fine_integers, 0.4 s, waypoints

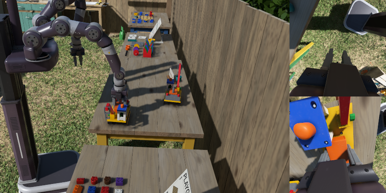R 497 -256 880, 0 1 -100, -94 33 0, 55. L 270 266 982, -1 0 -100, -98 -22 1, 30. Base. Camera 272 -1629 1677, 24 85 -46, 97 -25 4
49679,-25585,87995,-18147,25586,115,5505,26951,26625,98167,24513,-19589,-57,3022,0,0,0

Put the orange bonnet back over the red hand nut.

49710,-25483,87390,-18144,25581,106,4508,26934,26630,98169,24510,-19585,-58,3022,3,8,1
